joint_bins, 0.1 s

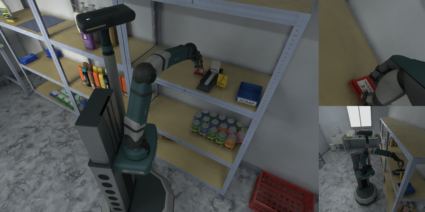R joints -58 11 91 32 -22, 373 508 49, 28 3 -96, 25 96 10, 17, tips 16 29 124, 21 62 125, 4 60 125. Torso joints 504. Base. Camera 270 -601 768, -10 72 -69, 99 12 -2

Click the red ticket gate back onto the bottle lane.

128 128 128 128 128 25 128 129 128 128 127 128 128 127 128 128 128 128 128
